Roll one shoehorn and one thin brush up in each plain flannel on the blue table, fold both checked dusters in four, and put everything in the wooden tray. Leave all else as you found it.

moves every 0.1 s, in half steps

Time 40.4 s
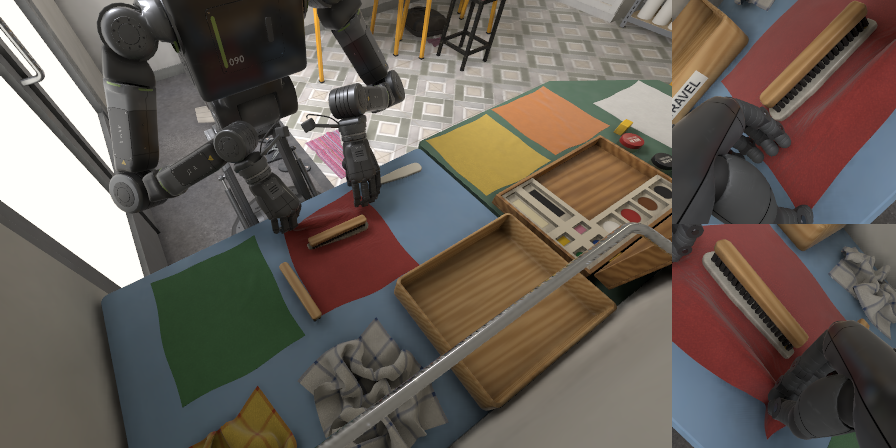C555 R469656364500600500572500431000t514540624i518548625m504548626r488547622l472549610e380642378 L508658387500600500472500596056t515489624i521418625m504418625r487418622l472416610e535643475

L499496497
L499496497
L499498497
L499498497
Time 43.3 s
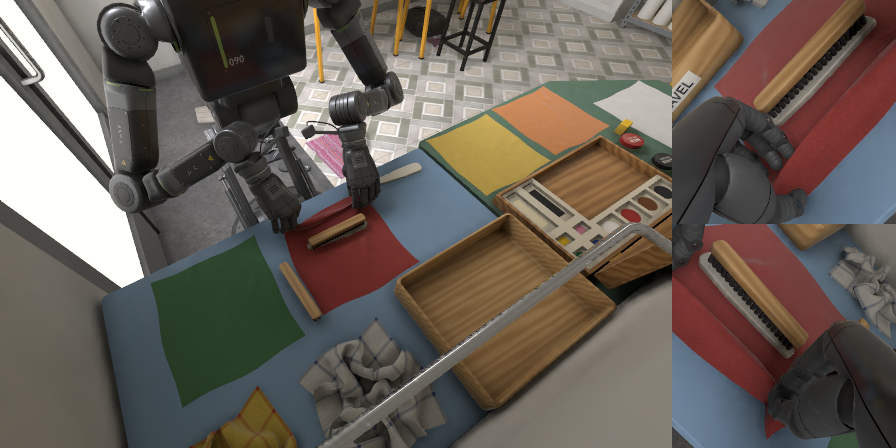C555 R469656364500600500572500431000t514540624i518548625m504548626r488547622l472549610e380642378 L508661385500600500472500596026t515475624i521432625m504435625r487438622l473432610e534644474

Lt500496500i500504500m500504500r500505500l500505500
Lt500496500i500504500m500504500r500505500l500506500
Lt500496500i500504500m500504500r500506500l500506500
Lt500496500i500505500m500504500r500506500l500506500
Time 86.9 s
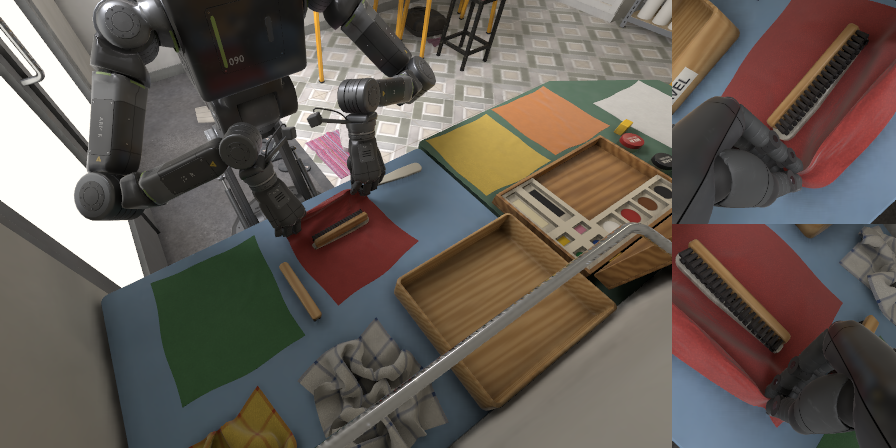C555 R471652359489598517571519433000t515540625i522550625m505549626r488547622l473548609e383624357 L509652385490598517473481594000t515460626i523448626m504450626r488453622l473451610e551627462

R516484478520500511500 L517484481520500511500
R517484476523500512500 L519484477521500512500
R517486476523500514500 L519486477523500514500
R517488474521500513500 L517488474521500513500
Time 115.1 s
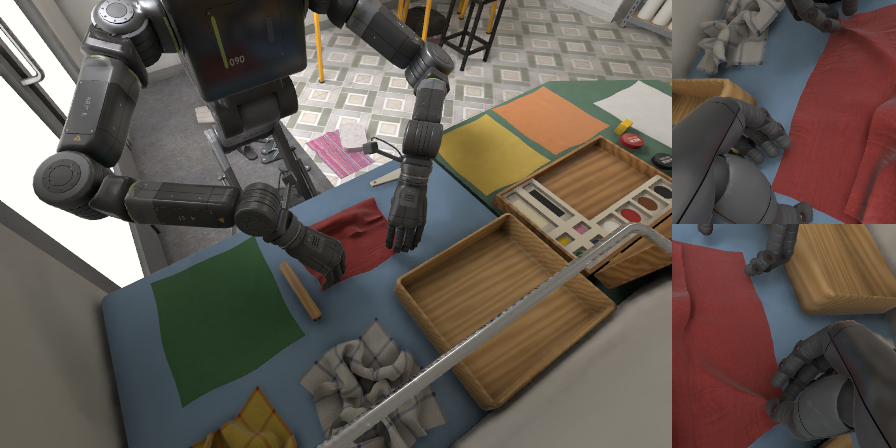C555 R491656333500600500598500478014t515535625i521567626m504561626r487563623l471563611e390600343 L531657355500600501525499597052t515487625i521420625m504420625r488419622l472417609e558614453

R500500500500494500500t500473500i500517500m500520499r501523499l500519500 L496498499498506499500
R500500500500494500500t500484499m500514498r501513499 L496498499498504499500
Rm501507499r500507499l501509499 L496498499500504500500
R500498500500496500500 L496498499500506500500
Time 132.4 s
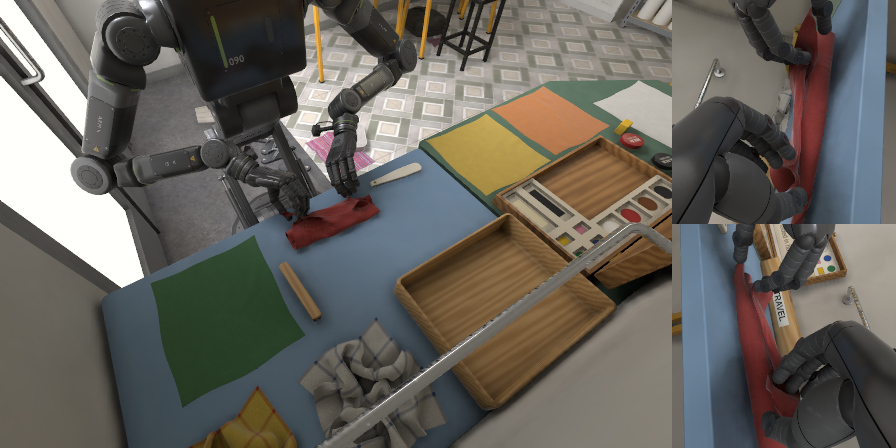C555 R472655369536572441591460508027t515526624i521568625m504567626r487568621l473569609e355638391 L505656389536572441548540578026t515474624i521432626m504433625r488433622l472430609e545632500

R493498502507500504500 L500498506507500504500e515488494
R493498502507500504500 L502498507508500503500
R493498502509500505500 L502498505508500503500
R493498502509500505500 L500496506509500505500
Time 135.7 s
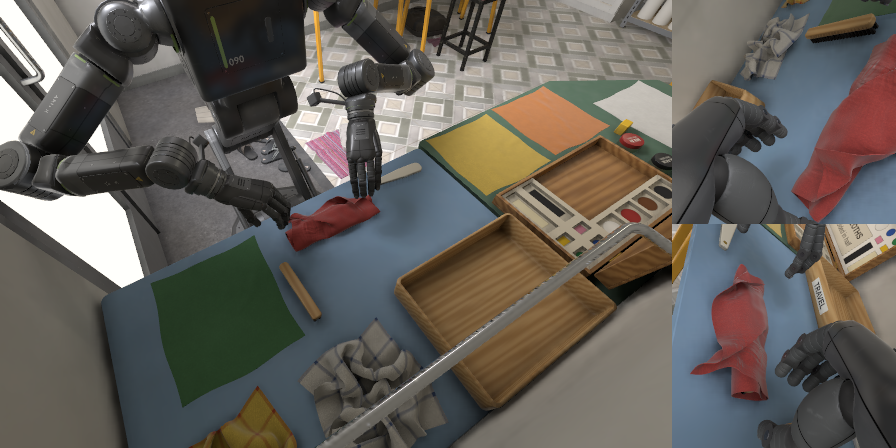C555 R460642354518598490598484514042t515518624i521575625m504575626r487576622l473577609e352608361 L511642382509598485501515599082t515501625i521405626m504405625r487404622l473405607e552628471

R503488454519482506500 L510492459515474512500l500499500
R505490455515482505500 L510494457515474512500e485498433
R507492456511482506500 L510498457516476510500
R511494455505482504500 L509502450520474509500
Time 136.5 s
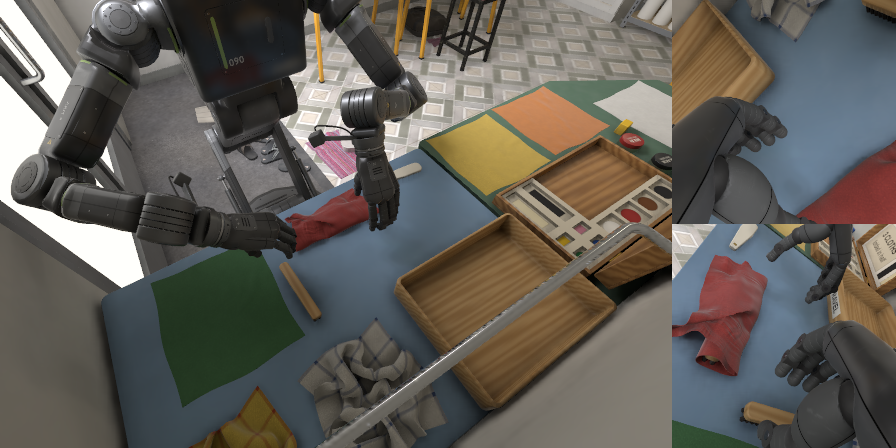C555 R464640336511599504593489536042t515518624i521575625m504575626r487576622l473577609e369608351 L514644363494599512465486593082t515501625i521405626m504405625r487404622l472404606e542626441

R528500444494480511500 L505534455515480505500
R529500446494480511500 L501536473509488503500
R528500450495482509500 L498538489504494501500
R522500461496486507500 L496538499
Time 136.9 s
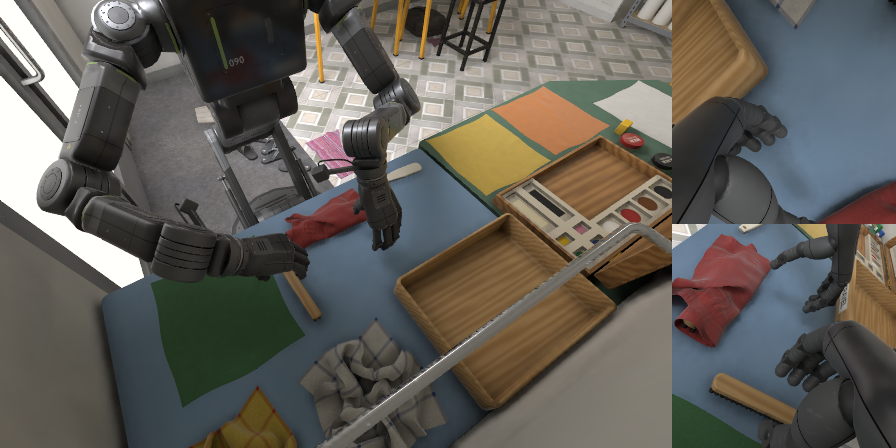C555 R469641324503600503587496549042t515518624i521575625m504575626r487576622l473577609e385606346 L514651355488597522454475586082t515501625i521405626m504405625r487404622l472404606e536626435

R515500474496490505500 L497534503
R509500486497494503500 L499520504
hold
L499500502
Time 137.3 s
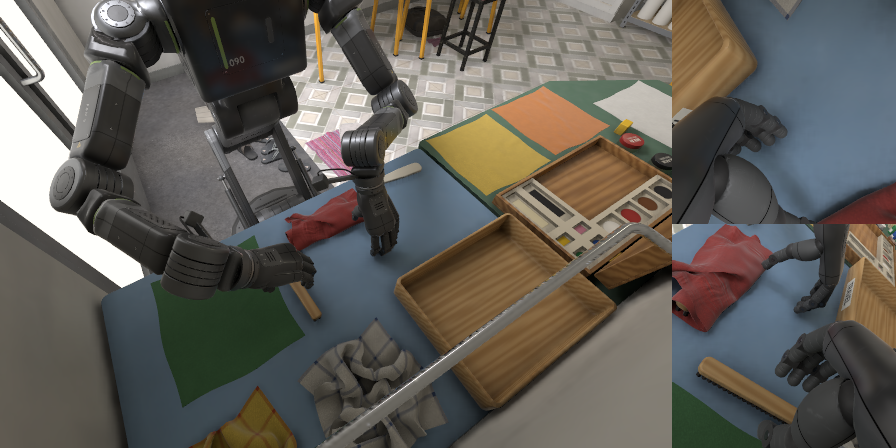C555 R472641319500600501583500555042t515518624i521575625m504575626r487576622l473577609e391604345 L514657355488597521454476585082t515501625i521405626m504405625r487404622l472404606e536628436

hold
hold
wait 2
R501496504 L500496506
R500496506
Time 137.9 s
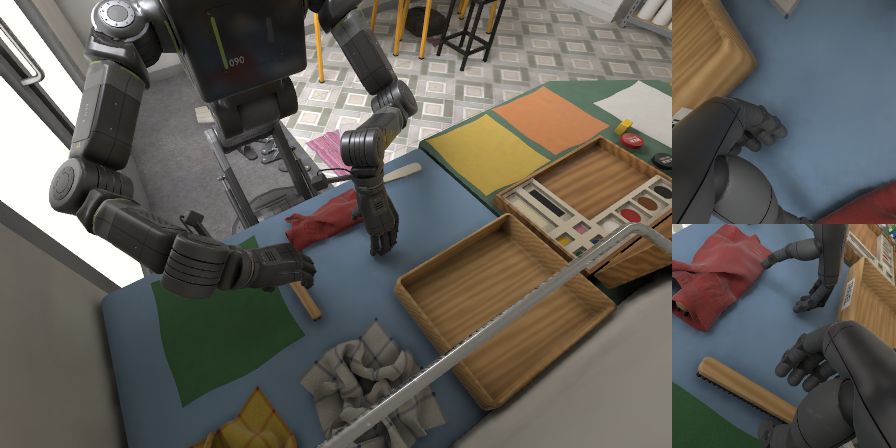C555 R472641319500600500584500555042t515518624i521575625m504575626r487576622l473577609e391604345 L514658355488597521454476585082t515501625i521405626m504405625r487404622l472404606e535628436

hold
hold
hold
L497498508
L491498514
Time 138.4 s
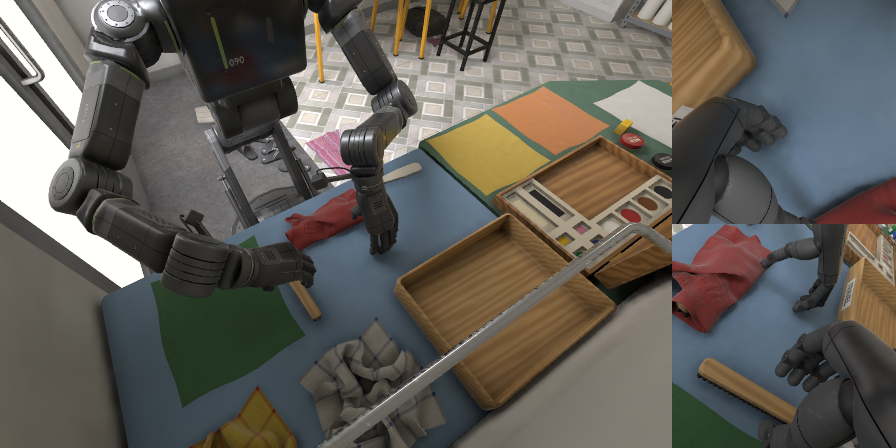C555 R472641319500600501584500555042t515518624i521575625m504575626r487576622l473577609e391604345 L513657356488597521454476585082t515501625i521405626m504405625r487404622l472404606e536628437

L487498521
L483498524
L481498523504500501500
L482498521506500502500
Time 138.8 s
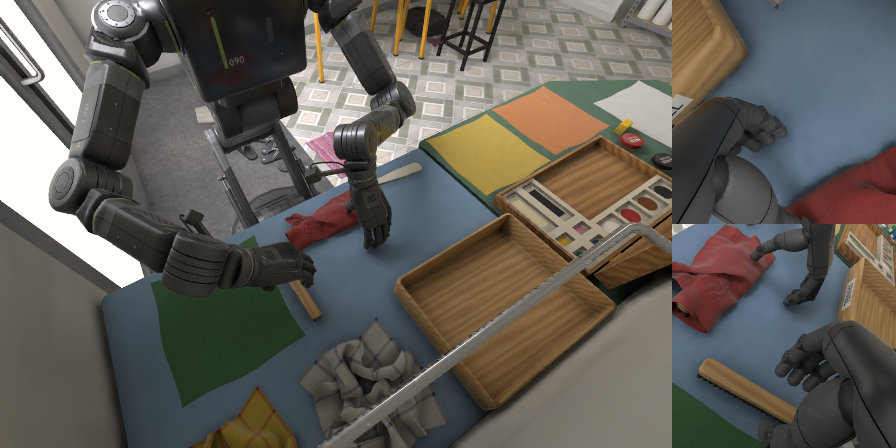C555 R472641319500600500584500555042t515518624i521575625m504575626r487576622l473577609e391604345 L510657360488597523454474585082t515501625i521405626m504405625r487404622l472404606e535630439

L480496521
L480498521502500501500
L478498522
L478498522
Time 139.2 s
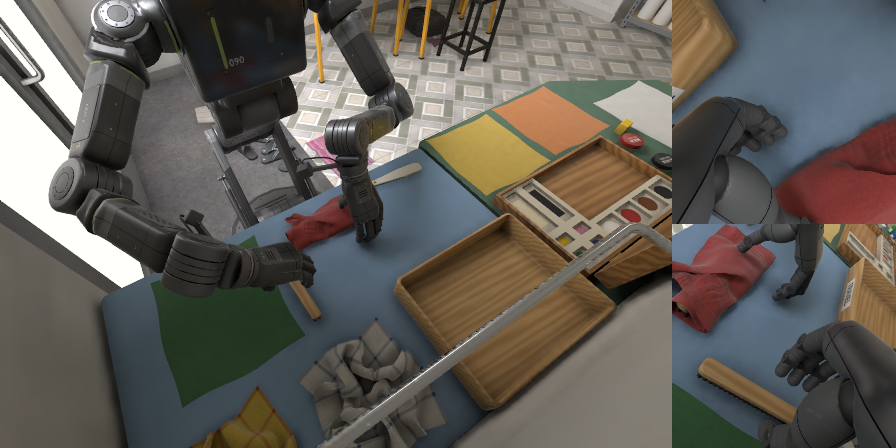C555 R472641319500600501584500555042t515518624i521575625m504575626r487576622l473577609e391604345 L505657364488596524454473585082t515501625i521405626m504405625r487404622l472404606e534632439

L478498520
L478498520
L478500520496500499500e499506510
L478504520491500497500e501508515
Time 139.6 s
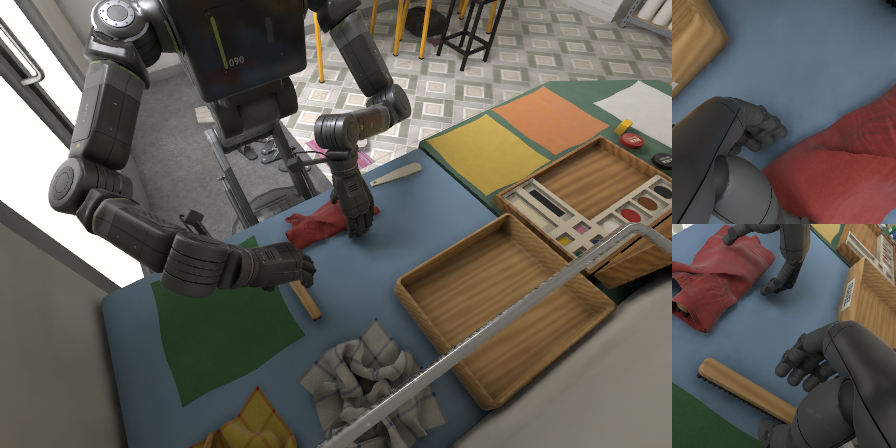C555 R472641319500600501584500555042t515518624i521575625m504575626r487576622l473577609e391604345 L501657367488597523454474585082t515501625i521405626m504405625r487404622l472404606e533633441

L485506514487500494500
L490504509487500494500
L496502505489500494500
L497502503491500497500
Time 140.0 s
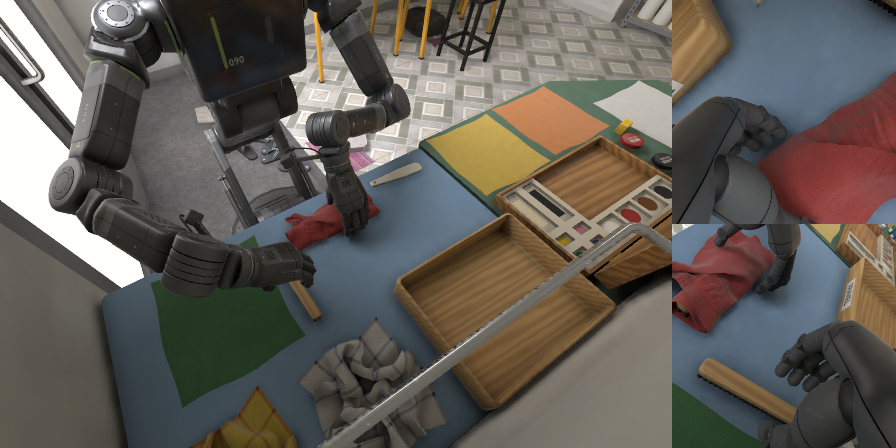C555 R472641319500600501584500555042t515518624i521575625m504575626r487576622l473577609e391604345 L499659369493599514453484587082t515501625i521405626m504405625r487404622l472404606e533635444

L499500504494500498500
hold
hold
hold
L492496497
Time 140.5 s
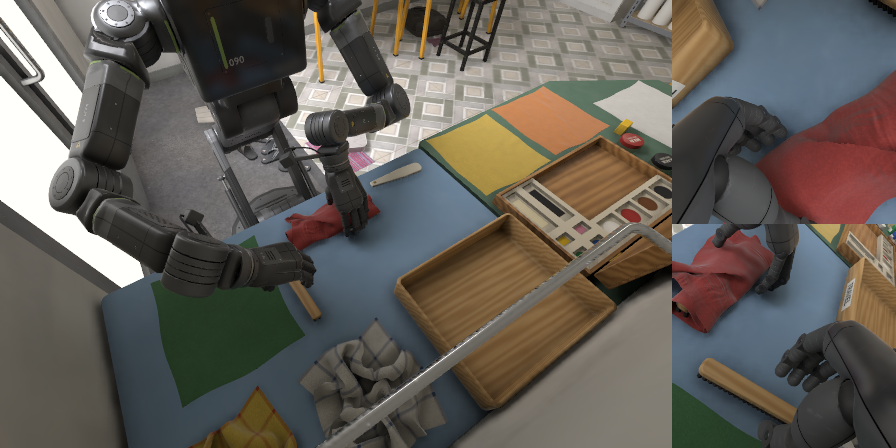C555 R472641319500600500584500555042t515518624i521575625m504575626r487576622l473577609e391604345 L499659369493599513453486587082t515501625i521405626m504405625r487404622l472404606e533636445

L483494494502500501500
L479494493
L481496494
L480498491e493494483
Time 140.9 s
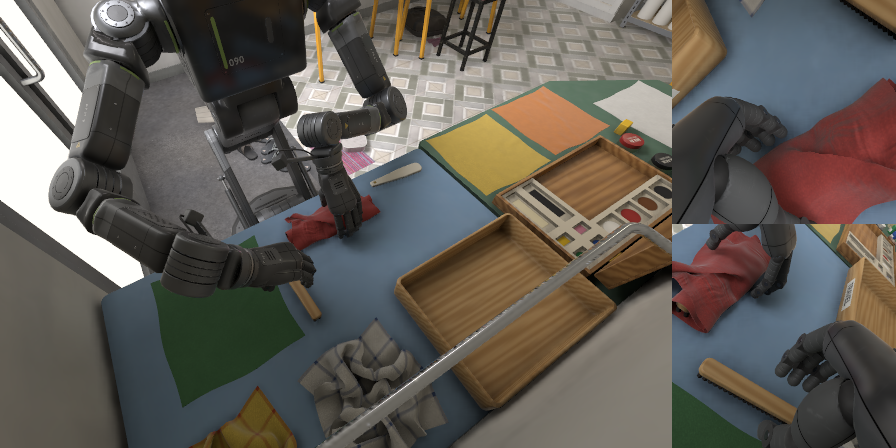C555 R472641319500600500584500555042t515518624i521575625m504575626r487576622l473577609e391604345 L495658367493599514453485587082t515501625i521405626m504405625r487404622l472404606e531636442

L482502490e500490483
hold
hold
L499498502
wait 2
Lt500496500i500503500m500505500r500504500l500502501
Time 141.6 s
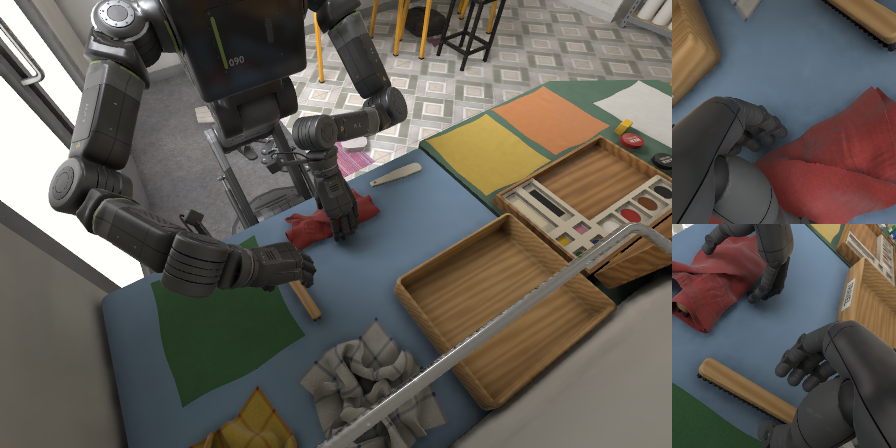C555 R472641319500600500584500555042t515518624i521575625m504575626r487576622l473577609e391604345 L493659366493599513453485587082t515501625i521405626m504405625r487404622l472404606e530634440

hold
Lm500505500r500505500l500502501
Lt500497500i500502500m500505500r500505500l500504502
Lt500497500i500502500m500505500r500505500l500504502
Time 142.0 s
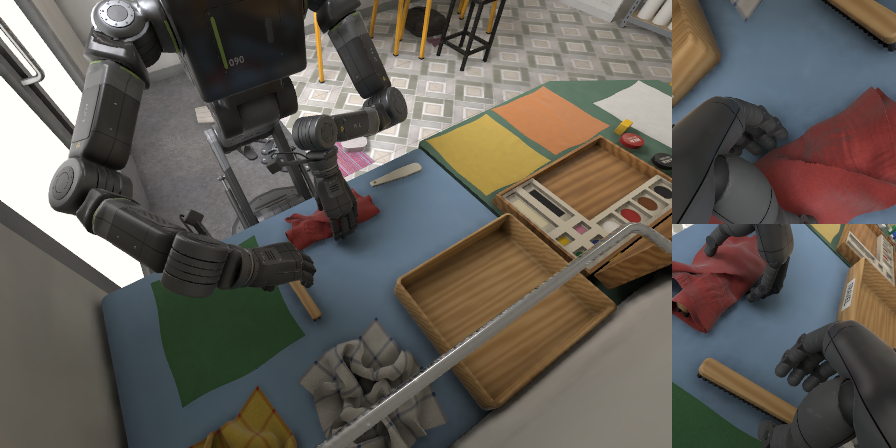C555 R472641319500600500584500555042t515518624i521575625m504575626r487576622l473577609e391604345 L493659366493599513453485587073t515497625i521408626m504410625r488409622l472406608e530634440

Lt500497500m500505500r500505500l500504501
L501500503502500501500t500497500i500502500m500505500r500505500l500505501
Lt500497500i500502500m500505500r500505500l500504500
Lt500497500i500502500m500505500r500505500l500501499
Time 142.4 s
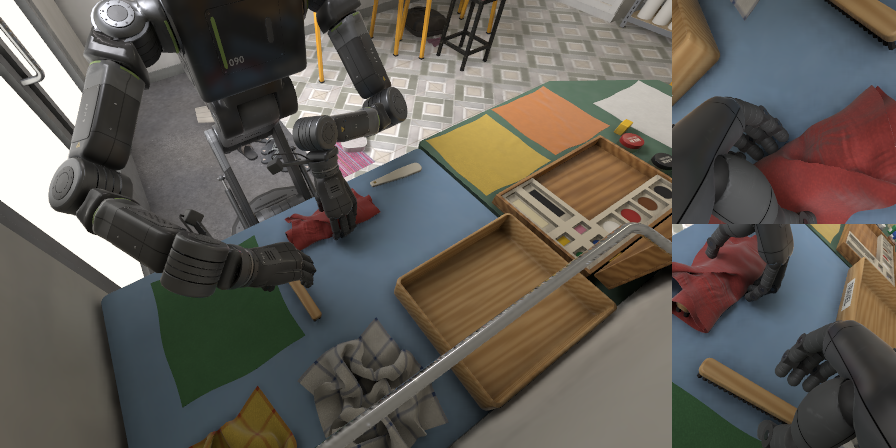C555 R472641319500600500584500555042t515518624i521575625m504575626r487576622l473577609e391604345 L493659366493599514453484587065t515494625i521411626m504417625r488416622l473416611e530634439

Lt500497500i500503500m500505500r500505500l499498499
Lt500496500m500505500r500505500l499497498
Lm500505500r500505500l499497498
L499500504502500501500t500496500i500503500m500505500r500505500l499497498
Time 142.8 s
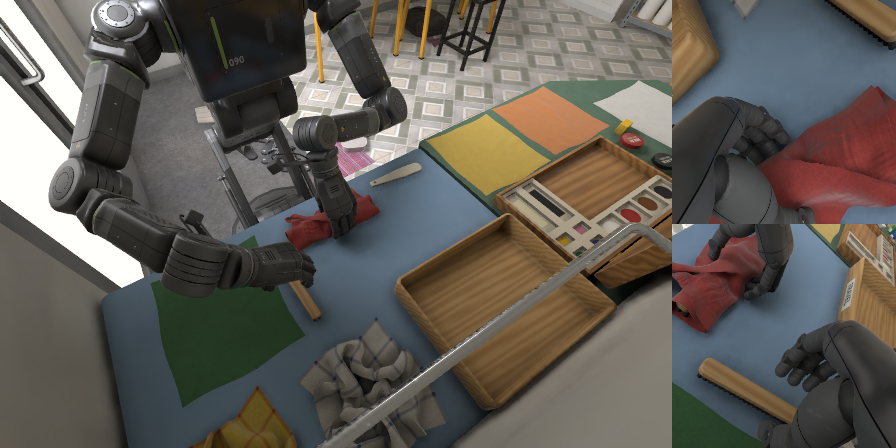C555 R472641319500600500584500555042t515518624i521575625m504575626r487576622l473577609e391604345 L493659366493599514453484587057t515490625i521413626m504423625r488422622l473418611e530634439

Lt500496500m500505500r500505500l499492498
Lt500496500m500505500r500505500
L501498503t500496500i500503500m500505500r500505500
L501498503499500502500t500495500i501503500m500506500r500505500
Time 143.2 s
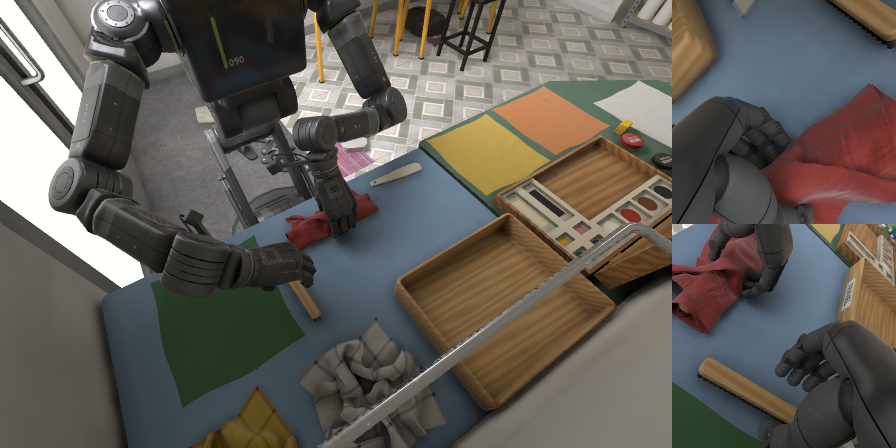C555 R472641319500600500584500555042t515518624i521575625m504575626r487576622l473577609e391604345 L492659366492599515453483587052t515488625i520416626m504426626r488427622l472410609e530634439

Li501503500m500506500r500505500
Lt500495499i500504499m500506499r500506500
Lt499500500i500505500m500507499r500506500
Li500505500m500507499r500506499
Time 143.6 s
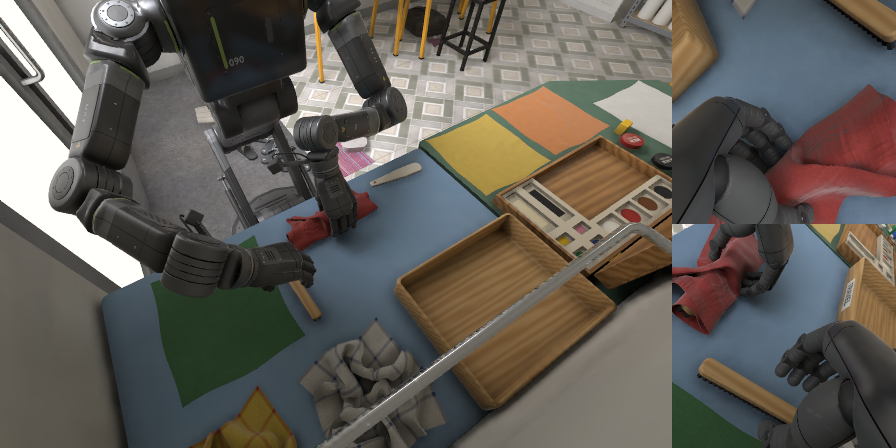C555 R472641319500600500584500555042t515518624i521575625m504575626r487576622l473577609e391604345 L492659366492598515453483587048t516488624i521421625m504429626r488432622l472410609e530634439

Li500505500m500507499r500507499
Lt500499500i500506500m500507499r500506499
R501496503 Lt500499500i500506500m500507499r500506500
Lt499499500i500505500m500507499r500506500
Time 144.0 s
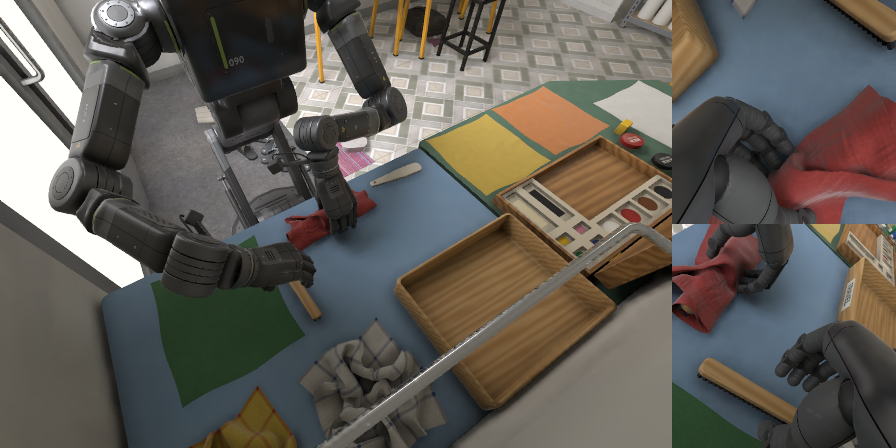C555 R472641319500600501584500555042t515518624i521575625m504575626r487576622l473577609e391604345 L493659366492598515453483587047t516492625i521428626m504434626r487438622l472410609e530634439

Lt499499500i500506500m500507499r500506500
Li500506500m500507499r500506499
Lt499499500i500506500m500507499r500507499
Li500506500m500507499r500507499
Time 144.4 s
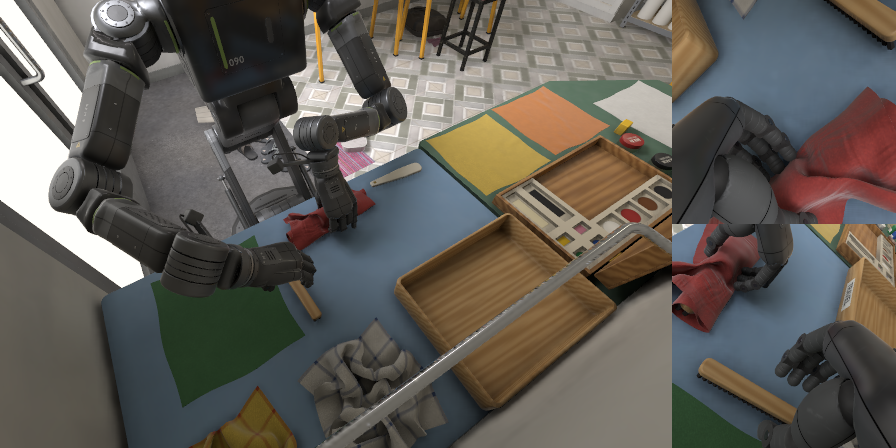C555 R472641319500600501584500555042t515518624i521575625m504575626r487576622l473577609e391604345 L493659366492598515453483587044t516496624i521435626m504439626r487443622l472410609e530634439

Li500506500m500507499
Lt499497500i500506500m500507499r500506500
Lt499497500i500506500m500507499r500506500
Li500507500m501502499
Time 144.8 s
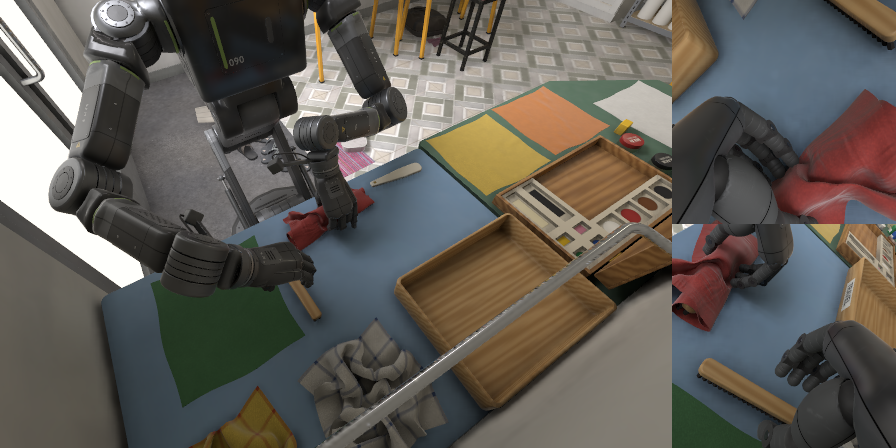C555 R472641319500600500584500555042t515518624i521575625m504575626r487576622l473577609e391604345 L493659366492598515453483587042t516499624i521441626m503443627r487449623l472410609e530634439

Li500507499r501504499
Lt499496500i500508499
Li500509498
hold
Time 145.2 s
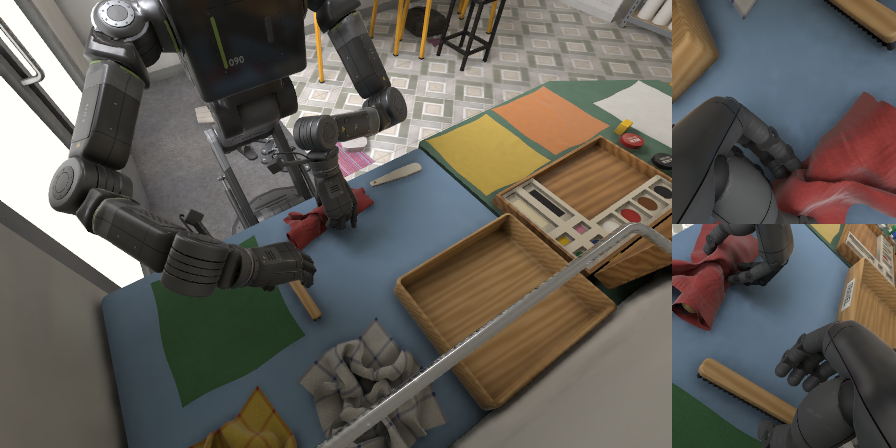C555 R472641319500600500584500555042t515518624i521575625m504575626r487576622l473577609e391604345 L492659366492598515453483587039t515499624i521446626m504444626r488452622l472410609e530634439

Lt500493501i499503499m500501500
Lt500489500i499504498m500503499
Lt500487500
L501502503501498498500t500489500i500499500m500498500r499495501
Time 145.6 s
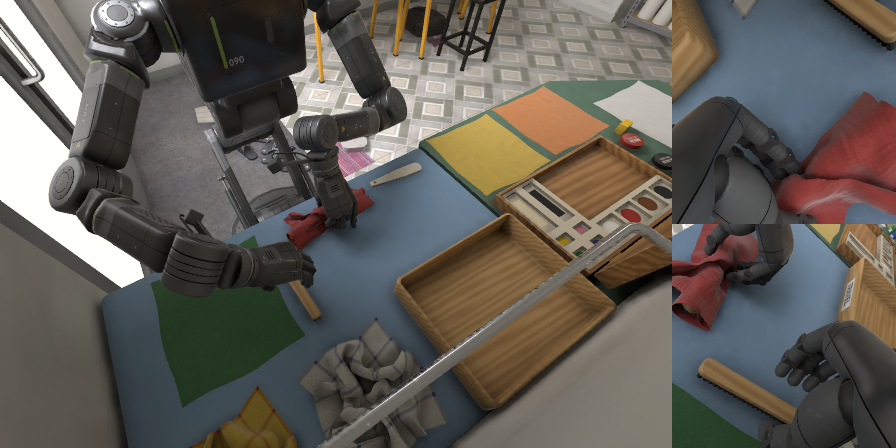C555 R472641319500600500584500555042t515518624i521575625m504575626r487576622l473577609e391604345 L492659366491598515453483587035t515497624i521450625m504445625r488453622l472410609e530634439

L501502504499494497500t500492500i501483503m499486501r498483503e505496498
L501502504494492498500t500496500i500472502m500478500r499466501l500499500e511492499
L501502504494492498500t500498500i500470501m500476500r498465500
L501502504495494496500i499470499r500479499e506494500
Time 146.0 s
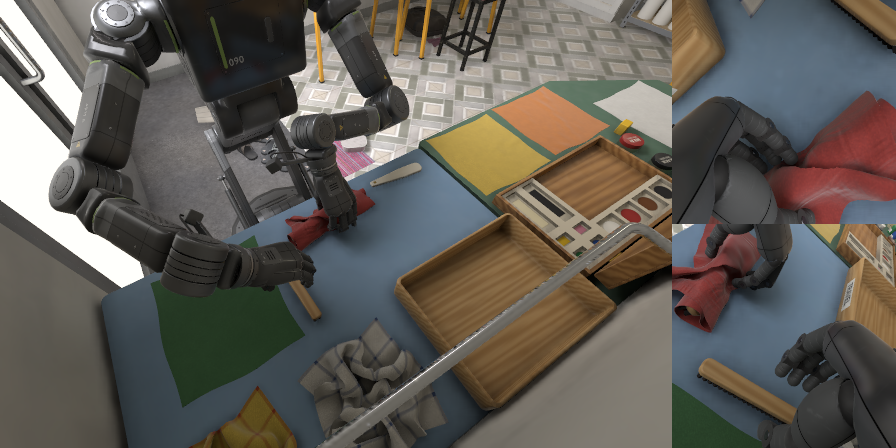C555 R472641319500600500584500555042t515518624i521575625m504575626r487576622l473577609e391604345 L492659366492599513449485585050t515492624i521429627m504425626r486424624l472410609e531633439

L498500506495496496500i500481498m500489499r501490498l501501500
L499496504492498497500i500492499
L498498506494498498500i501498500r501497499
L501498504495500496500
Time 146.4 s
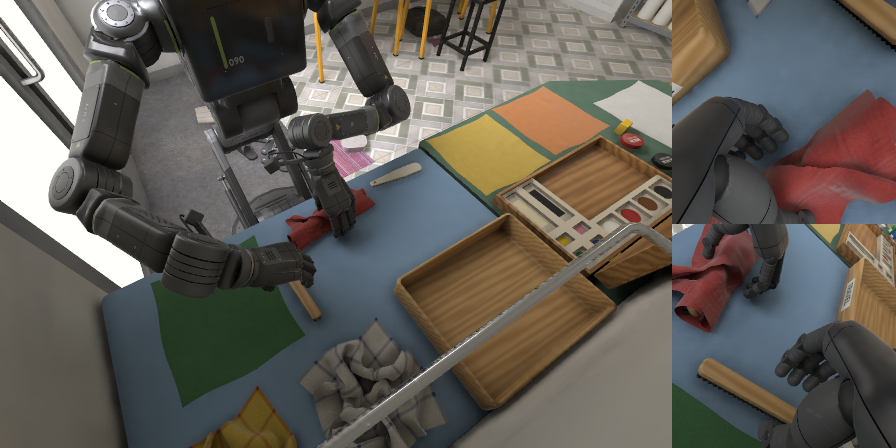C555 R472641319500600500584500555042t515518624i521575625m504575626r487576622l473577609e391604345 L492659367494599509447489584065t515493624i521412625m504414625r487414622l473414610e532633440

L501500503493500496500l499498499
L499502504493500496500i500501500
L499504504493500496500
L501504504493500496500l500498499
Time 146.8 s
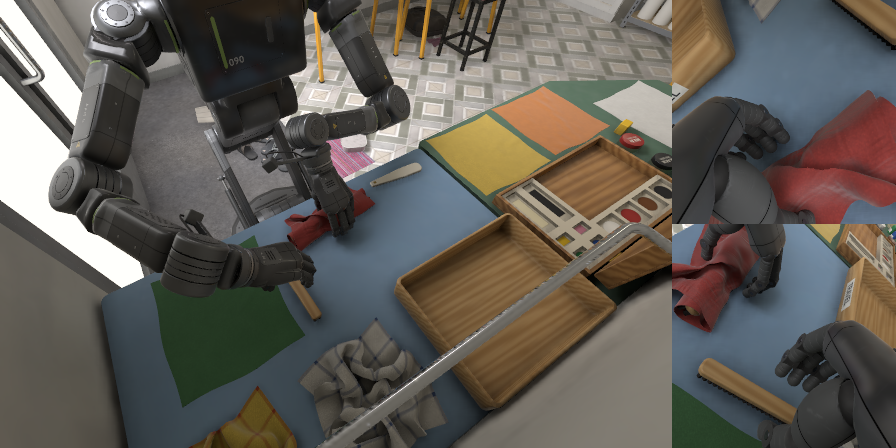C555 R472641319500600500584500555042t515518624i521575625m504575626r487576622l473577609e391604345 L492660367497600504447495584064t515493624i521413625m504414625r487413622l473415610e532634441

L501504504491500495500
L499502504492500497500l499496499
L499500502496500499500
hold
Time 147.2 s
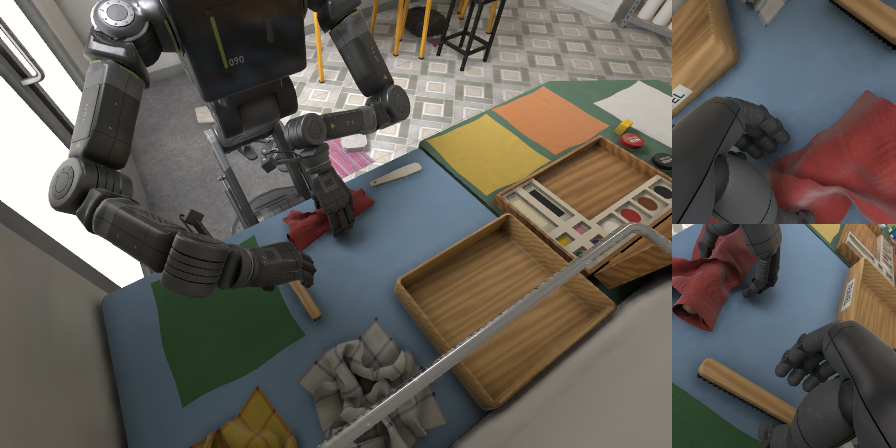C555 R472641319500600500584500555042t515518624i521575625m504575626r487576622l473577609e391604345 L492661367500600500447500585064t515493624i521414625m504414625r487413622l473415610e532634442

hold
Lt500498500i500502500l500497499
Lt500494500i500506500m500505500r500505500l500501499
hold
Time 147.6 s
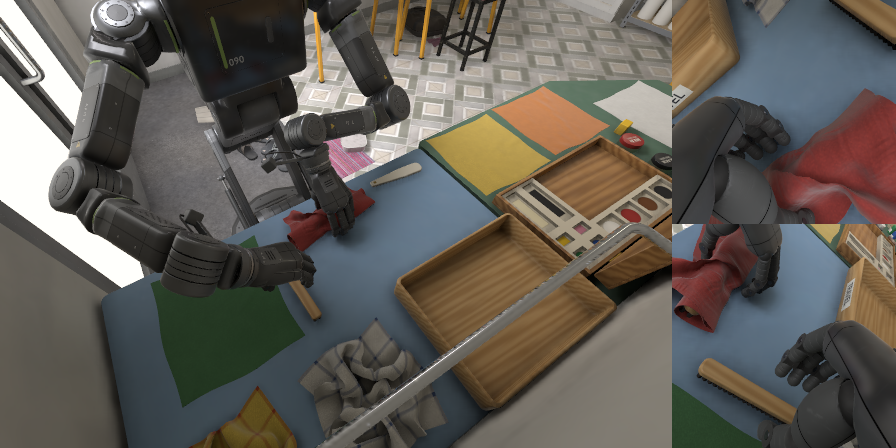C555 R472641319500600500584500555042t515518624i521575625m504575626r487576622l473577609e391604345 L492661367500600500447500585059t515490624i521417625m504416625r487415622l473414610e532634442

Lt500494500i500506500r500505500
Lt500495500i500505500m500505500r500505500l499499499
Lt500496500i500505500m500505500r500505500l499497498
Lt500496500i500505500r500505500l499495498
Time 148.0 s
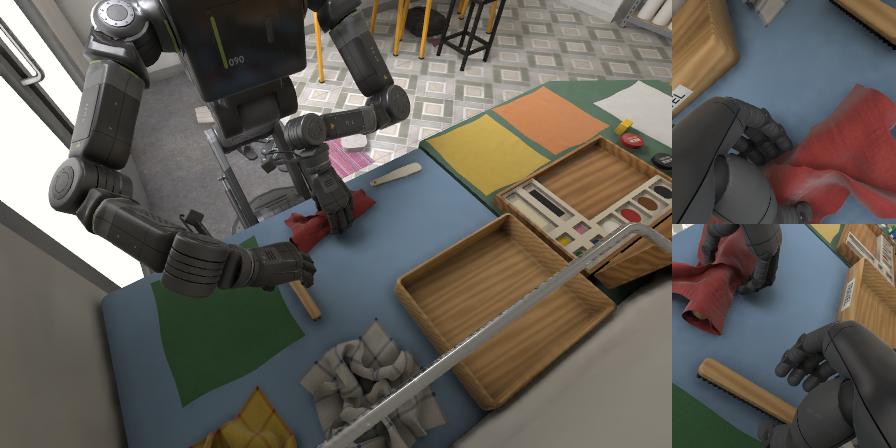C555 R472641319500600500584500555042t515518624i521575625m504575626r487576622l473577609e391604345 L492661367500600500447500585048t515486624i521423625m504422625r487421622l473418611e532634442

Lt500496500i500504500m500505500r500505500l499492498
Lt500496500i500504500r500505500
Lt500495500i500504500m500505500r500506500
Li500505500m500505500r500506500
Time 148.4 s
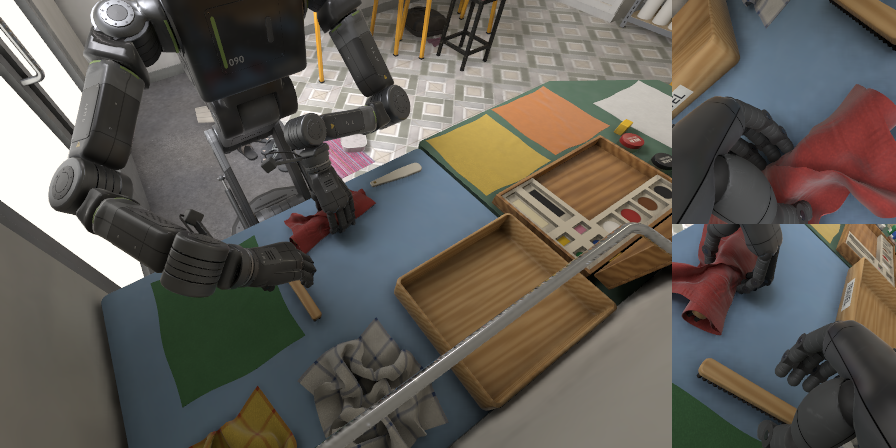C555 R472641319500600500584500555042t515518624i521575625m504575626r487576622l473577609e391604345 L492661367500600500447500585045t515485624i521425625m504426625r487428622l472410609e532634442

Lt500499500m500505500r500506500
Lt500499500i500505500m500505500r500506500
Lt500499500i500506500m500505500r500506499
Lt500498500i500506500m500506500r500506499
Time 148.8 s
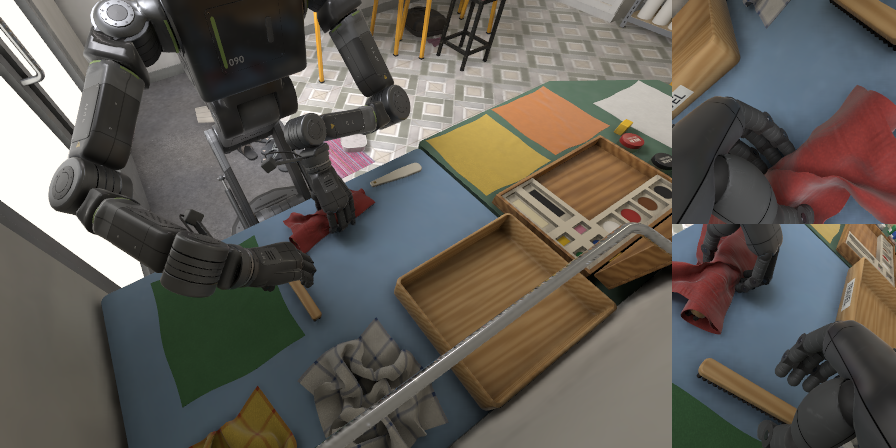C555 R472641319500600500584500555042t515518624i521575625m504575626r487576622l473577609e391604345 L492661367500600500447500585045t515489625i521429626m504430626r487433622l472410609e532634442

Lt500498500i500507500m500506500r500507499
Lt500498500i500507500m500506500
Lt500498500i500508499m500507499r500505500
Lt499498500i500509499m500507499r500505500
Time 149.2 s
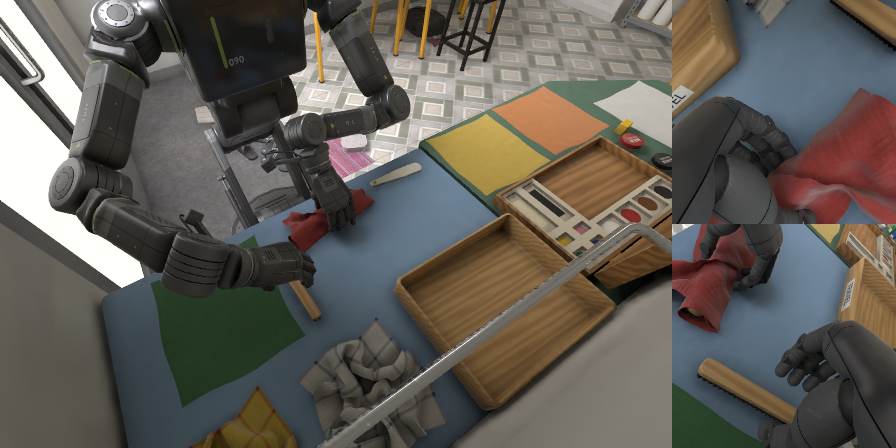C555 R472641319500600500584500555042t515518624i521575625m504575626r487576622l473577609e391604345 L492660367500600500447500585044t515493625i521433626m504434626r487438622l472410609e532634442

Lt500498500i500509499m500507499r500505500
Lt500498500m500507499r500506500
Lt500498500i500503499m500507499r500506500
Lm500507499r500506500
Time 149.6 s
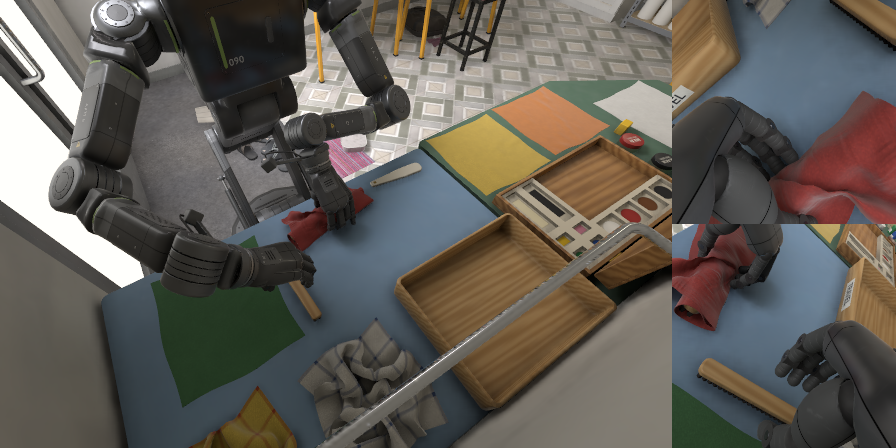C555 R472641319500600500584500555042t515518624i521575625m504575626r487576622l473577609e391604345 L492660367500600500447500585044t516498624i521438626m504439626r487443622l472410609e532634442

Lm500507499r500507499
Lt499496500m500508499r501507499
Lt499493500i499502499m500503498r501501499
Lt499487500i499504499m500503497
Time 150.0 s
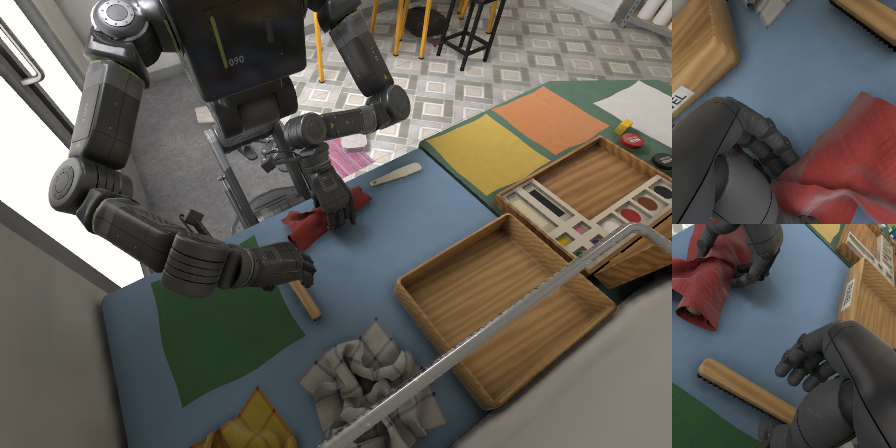C555 R472641319500600500584500555042t515518624i521575625m504575626r487576622l473577609e391604345 L492660367500600500447500585044t517499624i521439625m504441627r487446622l472410609e532634442

Lt499486500i499505499m501504497r500500499
Lr500502499
hold
Lt499486500
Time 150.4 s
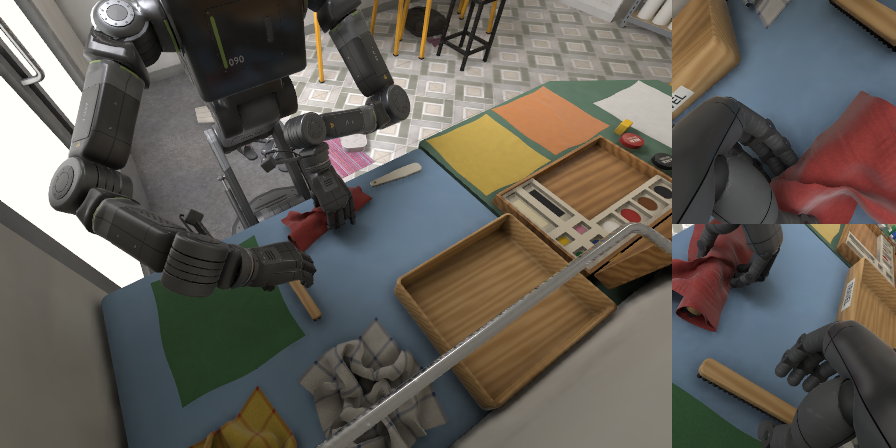C555 R472641319500600500584500555042t515518624i521575625m504575626r487576622l473577609e391604345 L492660367500600500447500585043t517498624i521439626m504441626r487446622l472410609e532634442

hold
hold
L501498503t499485500i500506498
L501490503500502500500t499484500m500505498
L502482501498504499500t499483500i500507498
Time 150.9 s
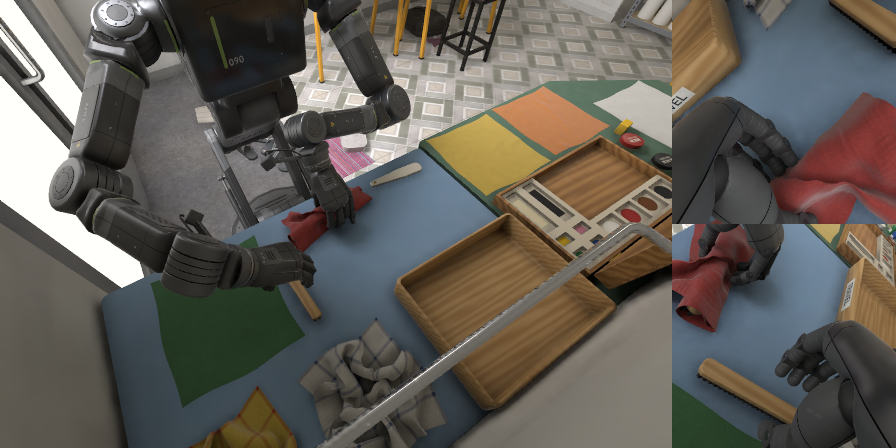C555 R472641319500600501584500555042t515518624i521575625m504575626r487576622l473577609e391604345 L492659367500600500447500585038t516494624i521441625m504441626r488447621l472410609e533634442

L503478499496506499500m500506498
L503476499497506497500t500486499i500505499m500508498
L505474498495508496500t500488499i500506499m500509498
L506474496495508496500t500491499i500507500m500507500
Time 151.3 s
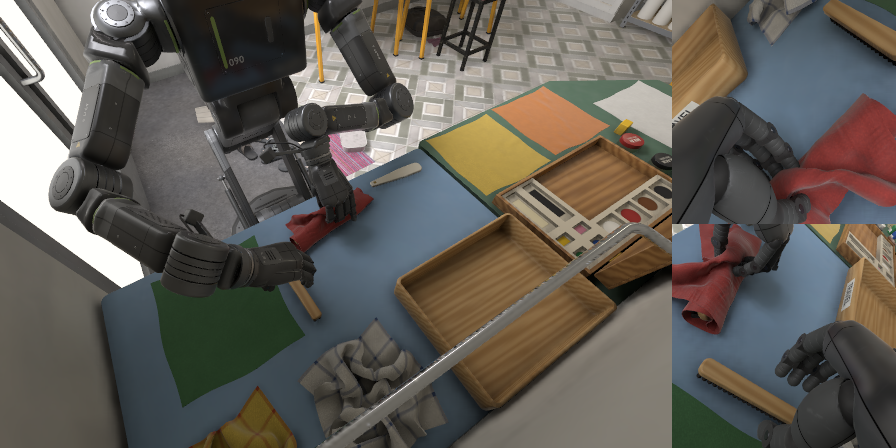C555 R472641319500600500584500555042t515518624i521575625m504575626r487576622l473577609e391604345 L492655366502600498451503587017t516480624i521448623m504448624r488447621l472410609e534632441

L508476494495508496500t500493499i500506500m500506500
L508478494493510496500t500494499i500506500m500506500
L508480494492508497500t500494499i500506499m500505499
L508484496494506498500t500495499i500506498
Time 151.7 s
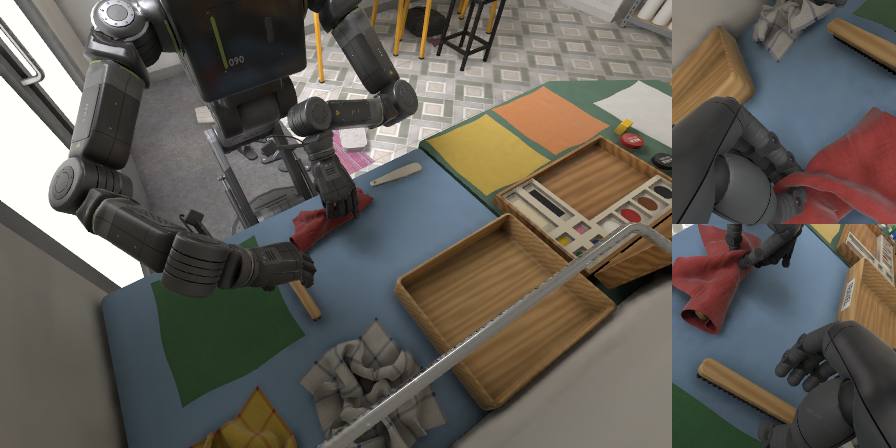C555 R472641319500600500584500555042t515518624i521575625m504575626r487576622l473577609e391604345 L494650364505600493457509590001t516471623i521455624m504456624r488447621l472410609e537630441

L506488496497506497500t500495500e511490498
Lt500495500e510492497
L502496501498500499500
L501498503t500496499i499503499
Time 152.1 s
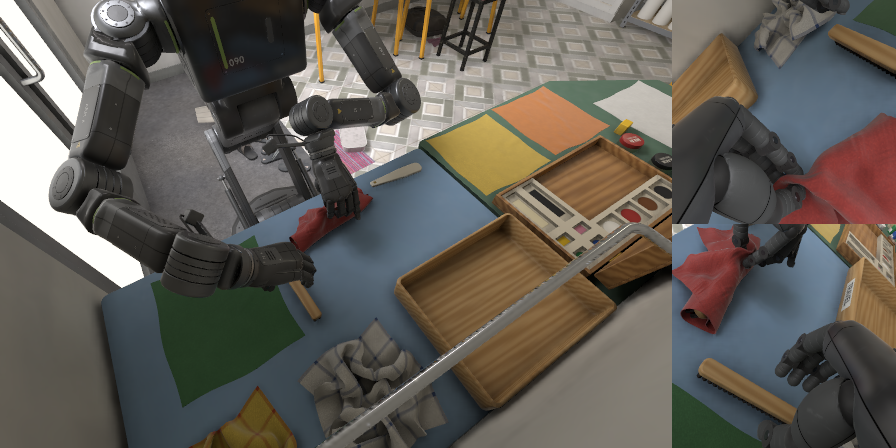C555 R472641319500600501584500555042t515518624i521575625m504575626r487576622l473577609e391604345 L495649363506599491459510591000t516469623i521456623m504457624r488447621l472410609e538629440

Lt500496499
hold
Lt500495498
hold
L499498504
L496498507498496499500t500495499
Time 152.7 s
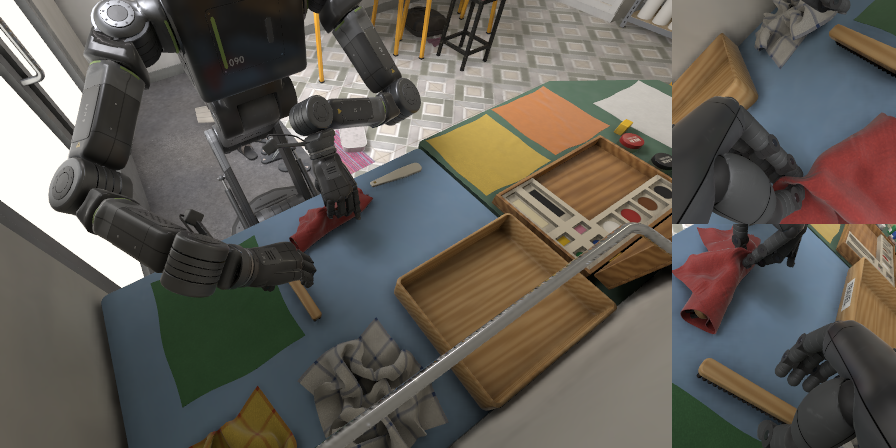C555 R472641319500600500584500555042t515518624i521575625m504575626r487576622l473577609e391604345 L495649363506599491459510591000t515470623i521456623m504457624r488447621l472410609e538629441

L492500510496490499500
L490502516495486496500
L487504519493484496500
L487506519491484495500
